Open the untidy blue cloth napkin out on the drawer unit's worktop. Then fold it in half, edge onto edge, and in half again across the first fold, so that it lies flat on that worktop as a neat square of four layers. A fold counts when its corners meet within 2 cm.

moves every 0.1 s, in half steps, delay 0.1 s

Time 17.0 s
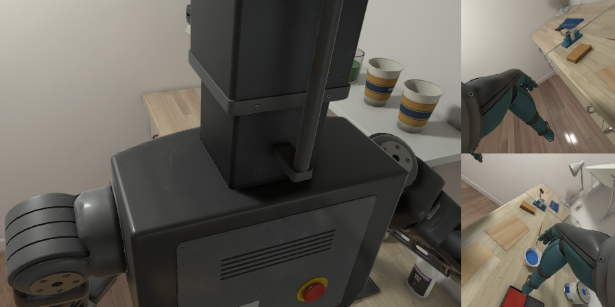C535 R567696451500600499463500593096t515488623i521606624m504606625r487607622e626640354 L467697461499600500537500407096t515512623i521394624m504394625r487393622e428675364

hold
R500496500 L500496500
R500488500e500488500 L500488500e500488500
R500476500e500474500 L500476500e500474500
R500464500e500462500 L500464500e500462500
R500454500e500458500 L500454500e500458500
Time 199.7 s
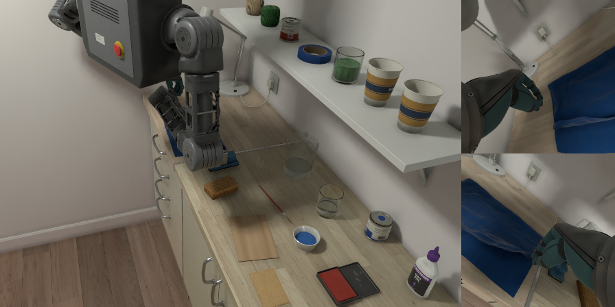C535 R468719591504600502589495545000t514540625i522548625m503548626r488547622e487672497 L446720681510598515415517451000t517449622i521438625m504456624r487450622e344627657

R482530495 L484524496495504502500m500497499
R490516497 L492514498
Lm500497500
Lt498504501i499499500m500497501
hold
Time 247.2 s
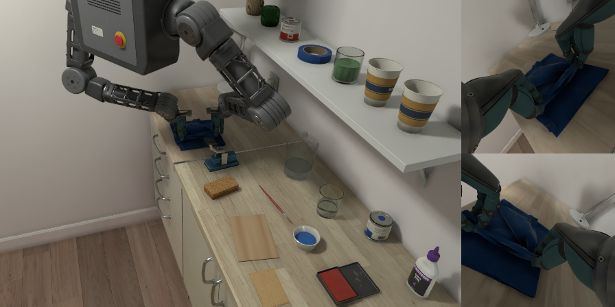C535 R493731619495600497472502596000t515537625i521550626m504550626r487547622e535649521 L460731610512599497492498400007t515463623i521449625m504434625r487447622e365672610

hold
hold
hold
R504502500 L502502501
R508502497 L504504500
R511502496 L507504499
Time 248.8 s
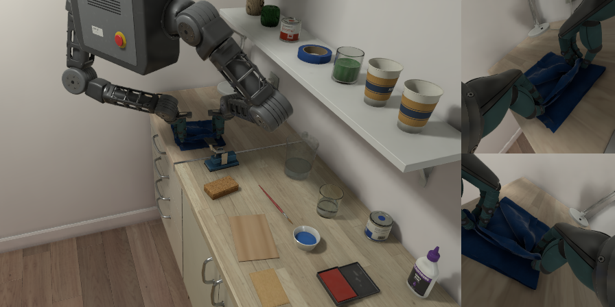C535 R495732617495600497472502596015t515532624i521563626m504562625r487562621e536647519 L461732608512599497492498400011t515466624i521443627m504436626r487440621e366672609

R503500495 L501500494t500504500i500495499
R503500490 L503500490e506502501
R504500487500502500500 L506500483
R505500480 L508500479
R507500477502504501500 L512500477
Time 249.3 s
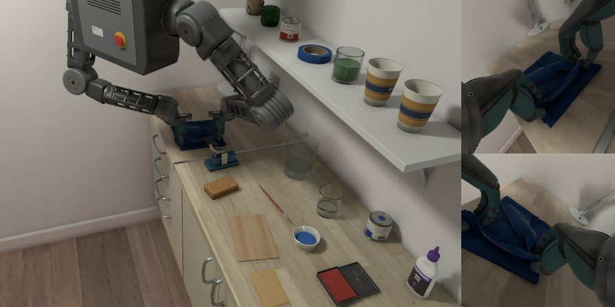C535 R495732614495600497473502596020t515529624i521564625m504565625r487565621e537646517 L462732605512599497492498400020t515471624i521436625m504435625r487435621e367672608

R508500475 L510500476
R507498477503504499500 L510498476
R505490485501504498500 L508488479
R504480488500506500500 L504476487
R501470498499506502500 L501464494
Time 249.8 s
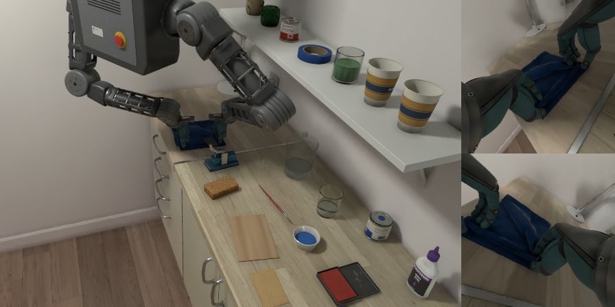C535 R497731609496600498476501597020t515529624i521564625m504565625r487565621e537643512 L464731599512599497492498400021t515471624i521436625m504435625r487435621e370672604

R498464504498506499500 L500458500i500499500r500499500
R496462516498504499500 L496456509500506500500
R495466527 L490458520501514503500t500502500i500498500m500499500r500498500e483502529
R496470538 L486464533503522504500
R496474543 L484466541503528504500t500502500i500498500m500498500r500498500
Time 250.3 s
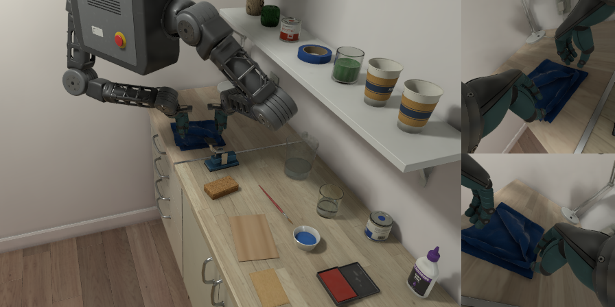C535 R497722612495600498480501598020t515529624i521564625m504565625r487565621e538641511 L463720602511599497485499401022t515472624i521434625m504435625r487434621e367672606

R495474545 L482468545503530504500
R492476543 L482470545503528504500t500501500m500498500
R495480536500502500500 L487476536503524504500
R496488525 L489482526503518504500
R499494511 L494490513
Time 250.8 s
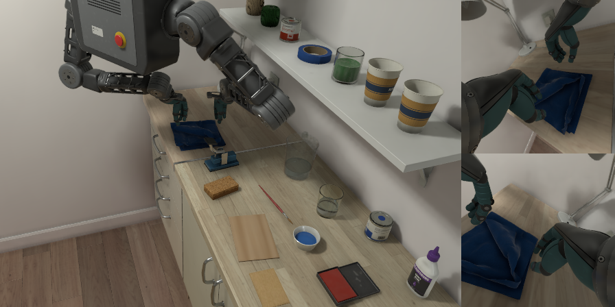C535 R496716623495600498480501598020t515529624i521564625m504565625r487565621e538645519 L459713612507600497462500407026t515473624i521433625m504432626r487432622e360671619

L498496504500502500500
L501500498
R500500500
L500502500m500501500
L500506500500492500500
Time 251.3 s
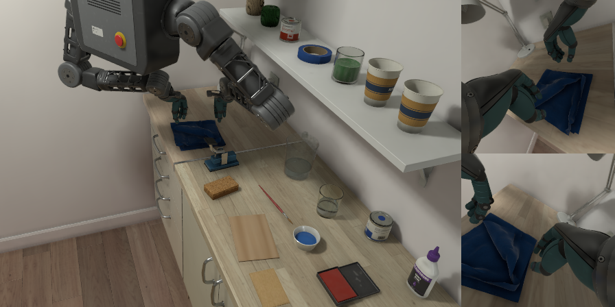C535 R495716624495600497481502598020t515529624i521564625m504565625r487565621e537646520 L458712613506600497460500408026t515473624i521433625m504432626r487432622e358671621

L499514497499484502500t501500500i500501500r500501500
L500520496501474503500t501495499i500503499m500501499
L500524496501468503500t500497500i500503500m500502500r500503500
L501526494501464503500t500497500i500502500m500502500e530506462
L501528494500464504500i500502500m500503500r500503500
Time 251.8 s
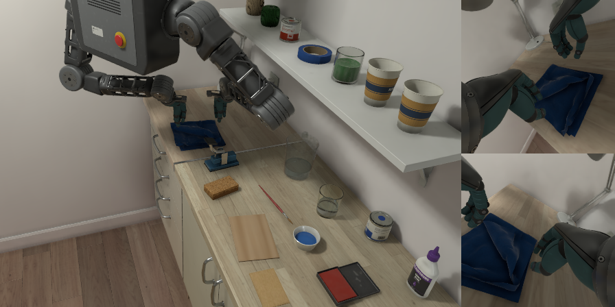C535 R495716624495600497481502598020t515529624i521564625m504565625r487565621e537646520 L458716612505600498479500402021t515470624i521435625m504434625r487434622e361672615

L500526496500464504500t500498500m500501500
L500526496500464504500i500502500m500503500r500502500
L500526496500464504500t500498500m500501500
L501528494501464503500t500498500i500503500m500503500r500502500
L501528494501464503500t500498500i500501500m500501500
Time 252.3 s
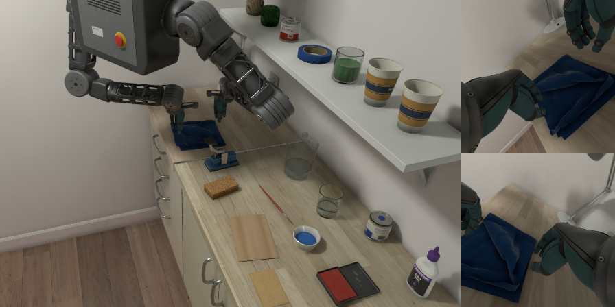C535 R495716624495600497481502598020t515529624i521564625m504565625r487565621e537646520 L458723611502600500512499401016t515468624i521438625m504437625r487437622e369672604

L500526496500464504500i500502500m500502500r500502500
L499524497498472504500t500497500i500502500
L501524498499480502500t500501500i500499500m501500500e520498492
L499526497500490500500t500497499i500502499m500501499e513502506
L502526501t500501500i500500501m500501500e509504513
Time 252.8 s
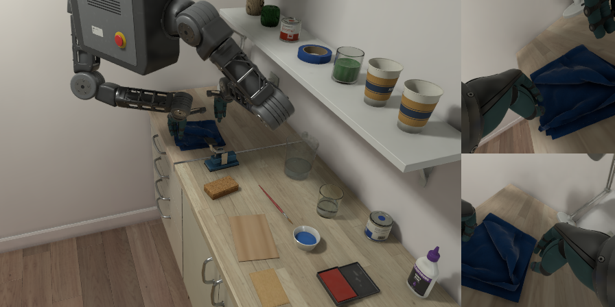C535 R495716624495600497481502598020t515529624i521564625m504565625r487565621e537646520 L458730610500600500536500407012t515466624i521440625m504439625r487439621e377671597

L500524500i500501500e504504511
L500520500t500501501
L500512500
hold
hold
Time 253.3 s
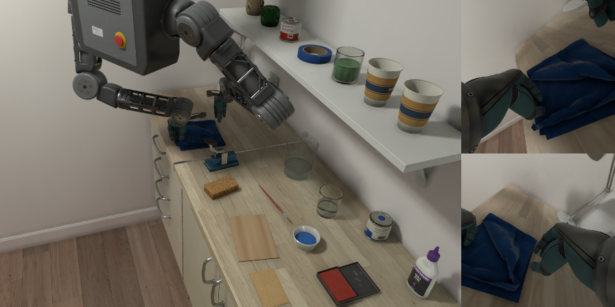C535 R495716624495600497481502598020t515529624i521564625m504565625r487565621e537646520 L458735610500600500536500407011t515466624i521441625m504440625r487439621e378672599

L501500498t500502500i500497500m500498500r500498500
L502500496t500504500i500495500m500495500r500496500
L503500495e504500504
L503500495t500505500i500495500m500495500r500495500e506502510
L503500495e504502509
L501500494t500505500i500496500m500496500r500495500
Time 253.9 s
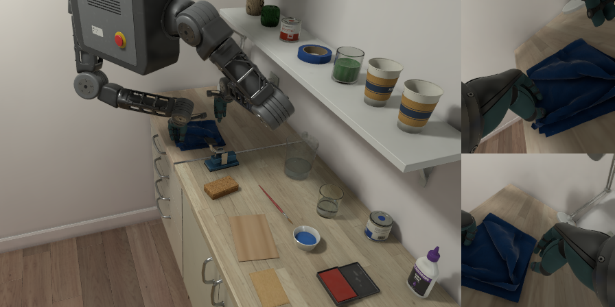C535 R496716624495600498481502598020t515529624i521564625m504565625r487565621e537646520 L458735609500600500536500407021t515471624i521435625m504435625r487434621e379672600

L501500494
L503500495t500505500i500496500m500495500r500496500
L503500495
L503500495t500505500i500495500m500495500r500496500e506502510
L502500496t500503500m500497500
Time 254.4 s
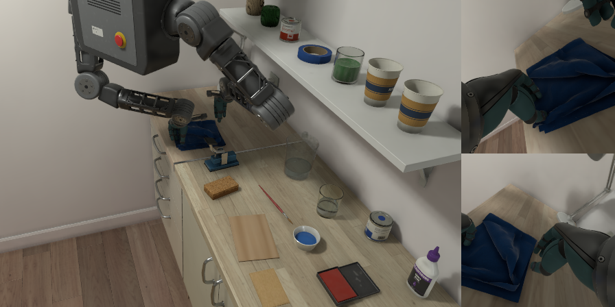C535 R495716624495600497481502598020t515529624i521564625m504565625r487565621e537646520 L459735607500600500536500407033t515477624i521430625m504429625r487429622e380672599

L501500498t500505500i500495500m500496500r500495500
L501500494e504500504
L502500492t500505500i500496500m500496500r500496500e506502510
L503500495m500497500
L502500496t500504500i500496500m500495500r500496500
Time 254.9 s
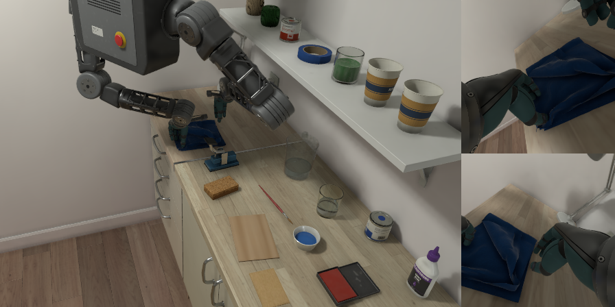C535 R496716624495600498481502598020t515529624i521564625m504565625r487565621e537646520 L459735606500600500536500407045t515483624i521423625m504424625r487423622e381673602

L503500495t500503500e504500504
L503500495t500505500i500496500m500495500r500495500e506502510
L502500496m500497500e505502507
L500500496t500505500i500495500m500496500r500496500e504500502
R500500500 L503500495e506500505
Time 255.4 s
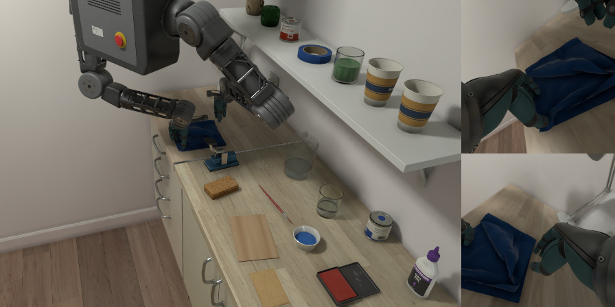C535 R495716624495600497481502598020t515529624i521564625m504565625r487565621e537646520 L460735605500600500536500407055t515488624i521418625m504418625r487417622e382673603

L503500495t500505500i500495500m500496500r500496500e507502508
L503500495e506502505
hold
L502500496
hold
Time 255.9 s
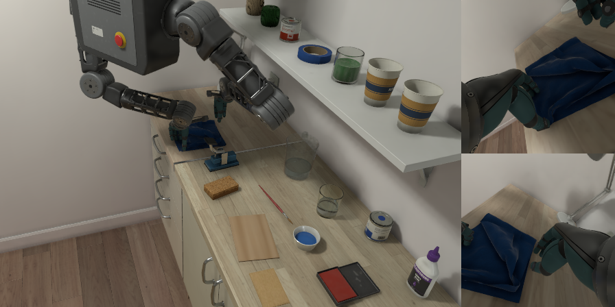C535 R495716624495600497481502598020t515529624i521564625m504565625r487565621e537646520 L460735604500600500536500407065t514493624i521413625m504414625r487413622e383673604

hold
hold
L500488500
L499476502
L498466504
L496462507500502500500t501499500i500502500r501505500
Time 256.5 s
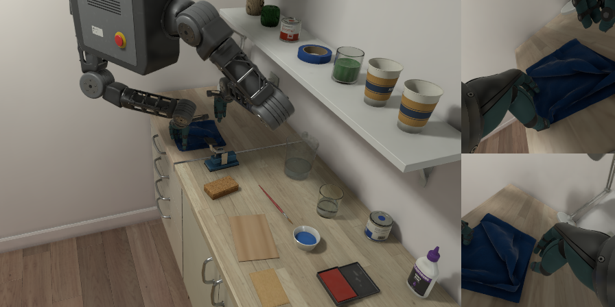C535 R496716624495600497481502598020t515529624i521564625m504565625r487565621e537646520 L460733604500600500536500407065t514493624i521413625m504413625r487413622e383673604

L495462515500516500500t501494500i500504500m500502500r501506500
L491464522500528500500t500495500i500505500m500505500r500504500
L487464529502536501500t500496500i500503500m500501500r500504500
L487464529500536500500t500493500i500505500m500503500r500502500e466502559
L489472526500532500500t500499500i500501500m500501500
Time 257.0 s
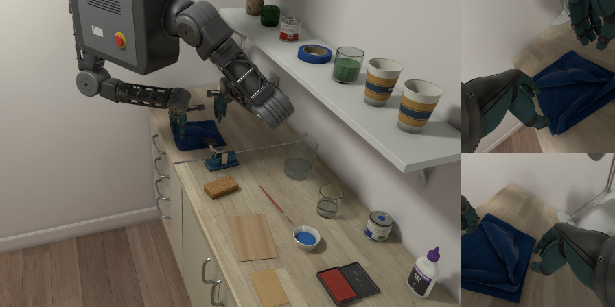C535 R495716624495600498481501598020t515529624i521564625m504565625r487565621e537646520 L459723608500600500520500402057t515489624i521417625m504417625r487418622e377674611

L491480522500524500500t500495500i500504500m500503500
L496488512500514500500t500499500i500501500m500501500
Lt500495499i500504500m500501500
Lt500502500i500499500m500502500
hold
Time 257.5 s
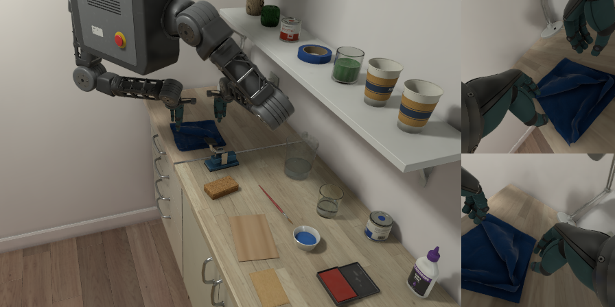C535 R495716624495600498481502598020t515529624i521564625m504565625r487565621e537646520 L457718613500600500502500400049t515484624i521421625m504418625r488420622e372674620

L499500502i500499500
L503500508500506500500t500501500
L506500514500516500500t500499500r500501500
L509500522500526500500t500494500i500502500m500501500
L511500528500532500500t500499500i500500501m500500501r500502500
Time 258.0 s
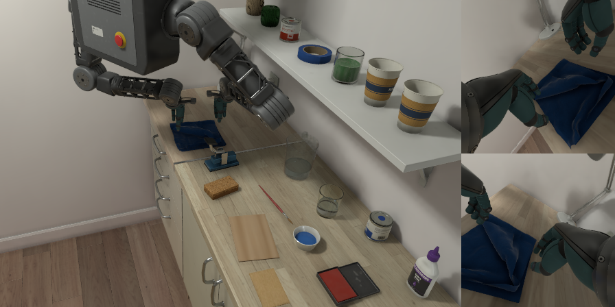C535 R496716624495600497481502598020t515529624i521564625m504565625r487565621e537646520 L458718614500600500497500400050t515486624i521421625m504420625r488420622e372673622

L512500533500534500500t500495500i500503500m500502500
L515500532500534500500t500501500i499500500m500501500r500502500
L515502532500534500500t500495499i500503499m500502499e489488557
L513502531501536498500t499500500i500501500m500501500r500502500
L513502531501536498500t500496500i500503500m500501500
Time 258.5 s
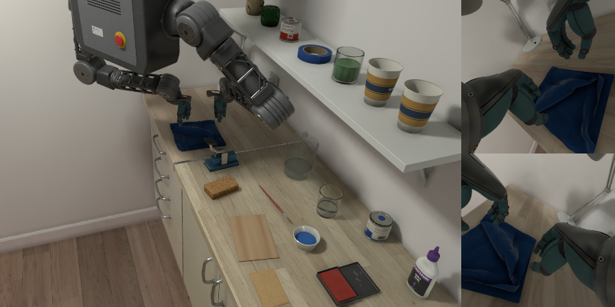C535 R495716624495600498481502598020t515529624i521564625m504565625r487565621e537646520 L461718622499600500468500405044t515482624i521423625m504422625r488422622e369671634

L513502531500534500500t500501500i500501500m500502500r500502500
L520504532498534499500t500497500i500502500m500501500
L521508535498534499500t500501500i500499500m500499500
L521510535500534500500t500501500i500500501m500502500
L523512534500534500500t500501500i500499500m500500501r500501500
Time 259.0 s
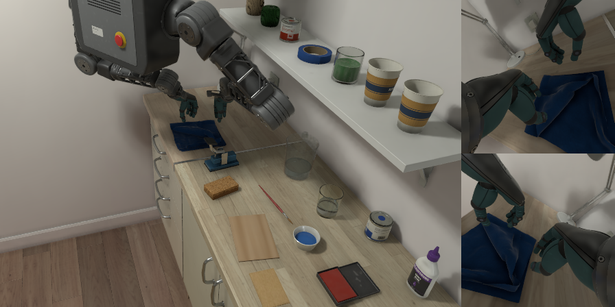C535 R496716624495600498481501598020t515529624i521564625m504565625r487565621e537646520 L466719630500600500440500420040t515479624i521425625m504423625r488424622e366667647

L526512533501534498500t500496500i500503500m500501500
L525514535501534498500t500499500i500502500m500503500r500502500e505476547
L524514532500534500500t500497500i500503500m500502500
L524514532500532500500t500501500i500501500m500503500
L519512525498528499500
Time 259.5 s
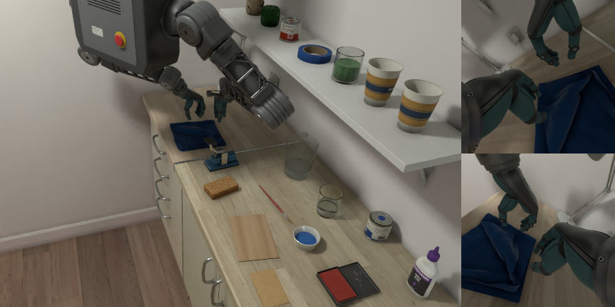C535 R495716624495600498481501598020t515529624i521564625m504565625r487565621e537646520 L472723639500600501418500442037t515478624i521427626m504426625r488426622e367662658

L512510520498520499500
L508504511500512500500
L505500503500504500500
L501500498
hold
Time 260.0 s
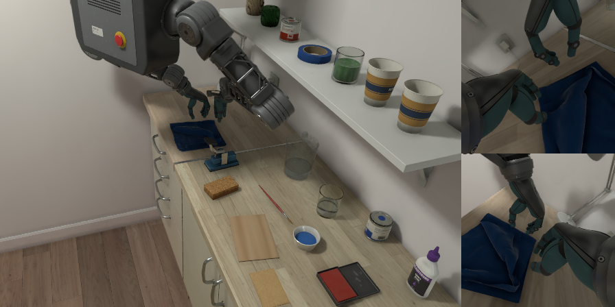C535 R496716624495600498481502598020t515529624i521564625m504565625r487565621e537646520 L475724643500600500410500456036t515479624i521428625m504427625r488427622e369659663

L500502500i500501500r500501500
L500508500t500496499i500503499m500502499
L503516499t500501500i500501500m500501500r500502500
L504522497t500496500i500502500m500501500
L505524498t501493499i500504500m500502500
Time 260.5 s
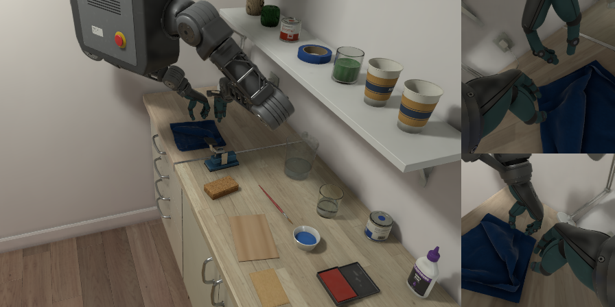C535 R495716624495600497481502598020t515529624i521564625m504565625r487565621e537646520 L476727643500600500410500456034t515477624i521429625m504429625r488428622e369659663

L503524499t500501500i500499500m500500501
L500522500t500502500i500499500m500501500
L500520500
L500516500
hold
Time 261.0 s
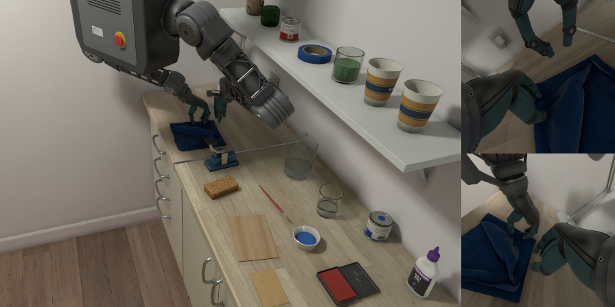C535 R495716624495600497481502598020t515529624i521564625m504565625r487565621e537646520 L476732643500600500410500456032t515477624i521430625m504430625r488429622e370661661

L500504500
hold
Lt500497500i500504500m500505500r500505500
hold
Li500504500m500505500r500505500
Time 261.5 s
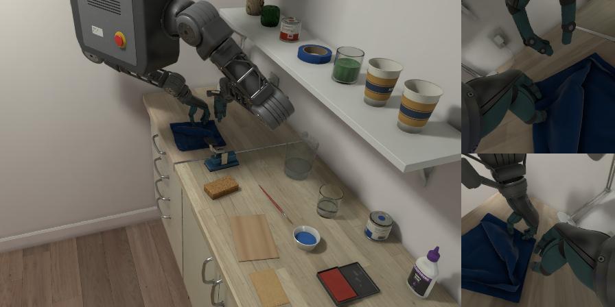C535 R496716624495600497481502598020t515529624i521564625m504565625r487565621e537646520 L476733643500600500410500456029t515475624i521432625m504432625r488431622e370661660

Lt500497500i500504500m500505500r500505500
Li500504500m500505500r500505500
Lt500497500i500504500m500505500r500505500
Lt500497500i500505500m500505500r500505500
Lt500497500i500505500m500505500r500505500
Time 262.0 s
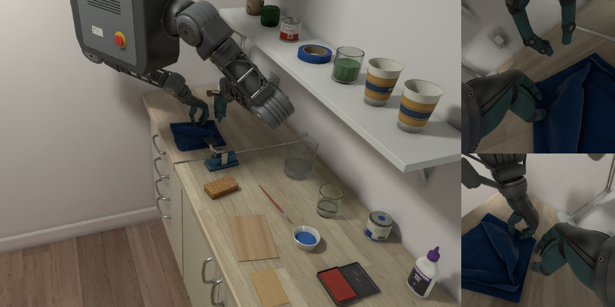C535 R496716624495600497481502598020t515529624i521564625m504565625r487565621e537646520 L476733643500600500410500456018t515472624i521438625m504440625r488439622e370661660

Lt500497500i500505500m500505500r500505500
Lt500496500i500505500m500505500r500505500
Li500505500m500505500r500505500
Lt500496500i500505500m500505500r500505500
Lt500496501i500505500m500505500r500505500
